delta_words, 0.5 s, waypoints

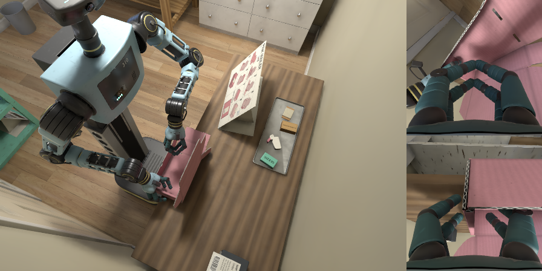R -173 1068 269, 47 86 -19, 37 1 93, 41, tips 19 -29 131, 19 29 131, -19 29 131, -19 -29 131. L -124 976 432, -8 88 -48, 94 22 25, 0, tips 18 7 127, 19 -3 126, -19 -5 126, -19 5 126. Base. Camera 1113, 0 89 46, 100 0 0

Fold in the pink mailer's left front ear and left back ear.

R right 1 down 1 near 2 tipaway 0 close 1t500500500i500500500m500500500r500500500 L left 1 down 1 away 3 tipaway 1 ccw 1 tipleft 1 open 9t500508503i500491504m500492503r500508503 B500500500
